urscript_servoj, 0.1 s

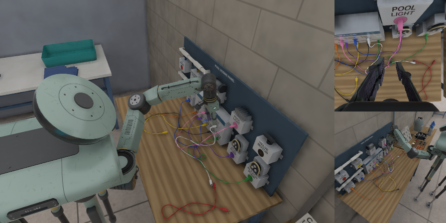R joints -65 114 69 87 -109 -99 -24, 748 139 314, 22 -1 -98, -8 -100 -1, 30. Torso joints 619. Base. Camera 217 -579 1072, 27 72 -63, 94 -35 0
servoj([-1.1431, 1.9884, 1.2091, 1.5129, -1.8960, -1.7244, -0.4136])
rq_move(192)
set_torso([0.619])
set_base([0.000, 0.000, 0.0000])

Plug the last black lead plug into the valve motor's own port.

servoj([-1.3075, 1.8996, 1.1233, 1.6247, -1.9275, -1.7709, -0.1257])
set_base([0.000, 0.000, -0.0001])
